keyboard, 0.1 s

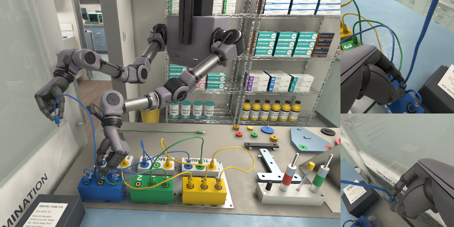R -369 315 549, 40 71 -58, -88 13 -45, 1, tips 13 35 124, 21 56 126, 5 45 63, -12 43 56, -28 40 51. L -205 435 429, -46 71 -53, -84 -17 51, 1, tips 13 -34 125, 21 -55 126, 5 -45 63, -12 -43 56, -28 -40 51. Base. Camera 537, 0 48 88, 100 -1 0

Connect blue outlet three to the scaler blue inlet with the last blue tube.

R> x1 L> f2 x1
